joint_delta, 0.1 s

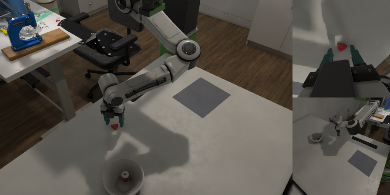R joints -88 73 109 110 -67 -79 -56, 651 180 831, 0 1 -100, 48 -88 -1, 57. Torso joints 451. Camera 1110 760 1690, -55 -47 -70, -65 76 0

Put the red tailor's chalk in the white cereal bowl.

R505496500494503501500500
